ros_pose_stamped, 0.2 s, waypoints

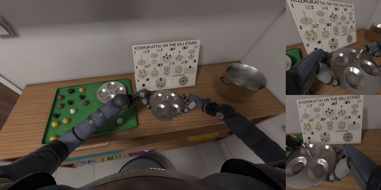R 441 -242 71, 11 63 -77, 98 -17 0, 56, tips 14 -2 124, 14 95 125, 6 44 74, -9 40 66, -21 40 59. L 471 -77 72, -11 -63 -77, -98 17 0, 56, tips 14 2 125, 15 -95 126, 6 -44 74, -10 -40 65, -21 -40 59. Base. Head -3 55. Camera 122 -5 642, 57 -3 -82, -6 -100 0
right_pose: {position: {x: 0.4407, y: -0.2420, z: 0.0709}, orientation: {x: -0.719, y: -0.605, z: -0.263, w: 0.219}}
right_gripper: {position: 0.0564}
right_thumb: {thumb_x: 0.0144, thumb_y: -0.0020, thumb_z: 0.1243}
right_index: {index_x: 0.0144, index_y: 0.0952, index_z: 0.1254}
right_middle: {middle_x: 0.0061, middle_y: 0.0437, middle_z: 0.0743}
right_ring: {ring_x: -0.0095, ring_y: 0.0403, ring_z: 0.0658}
right_little: {little_x: -0.0213, little_y: 0.0395, little_z: 0.0591}
left_pose: {position: {x: 0.4712, y: -0.0772, z: 0.0719}, orientation: {x: 0.604, y: -0.719, z: 0.220, w: 0.263}}
left_gripper: {position: 0.0561}
left_thumb: {thumb_x: 0.0144, thumb_y: 0.0018, thumb_z: 0.1245}
left_index: {index_x: 0.0147, index_y: -0.0951, index_z: 0.1257}
left_middle: {middle_x: 0.0061, middle_y: -0.0436, middle_z: 0.0743}
left_ring: {ring_x: -0.0095, ring_y: -0.0400, ring_z: 0.0655}
left_little: {little_x: -0.0214, little_y: -0.0395, little_z: 0.0591}
base: {forward: 0.0000, left: 0.0000, turn_left: 0.000}
head: {pan: -0.060, tilt: 0.960}

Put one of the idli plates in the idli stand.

right_pose: {position: {x: 0.4407, y: -0.2420, z: 0.0422}, orientation: {x: -0.720, y: -0.606, z: -0.260, w: 0.217}}
right_gripper: {position: 0.0565}
right_thumb: {thumb_x: 0.0149, thumb_y: -0.0018, thumb_z: 0.1244}
right_index: {index_x: 0.0146, index_y: 0.0946, index_z: 0.1254}
right_middle: {middle_x: 0.0062, middle_y: 0.0438, middle_z: 0.0742}
right_ring: {ring_x: -0.0095, ring_y: 0.0404, ring_z: 0.0653}
right_little: {little_x: -0.0209, little_y: 0.0394, little_z: 0.0587}
left_pose: {position: {x: 0.4708, y: -0.0770, z: 0.0432}, orientation: {x: 0.605, y: -0.721, z: 0.219, w: 0.258}}
left_gripper: {position: 0.0455}
left_thumb: {thumb_x: 0.0154, thumb_y: -0.0078, thumb_z: 0.1256}
left_index: {index_x: 0.0157, index_y: -0.0871, index_z: 0.1267}
left_middle: {middle_x: 0.0061, middle_y: -0.0436, middle_z: 0.0723}
left_ring: {ring_x: -0.0095, ring_y: -0.0400, ring_z: 0.0640}
left_little: {little_x: -0.0209, little_y: -0.0394, little_z: 0.0587}
base: {forward: 0.0000, left: 0.0000, turn_left: 0.001}
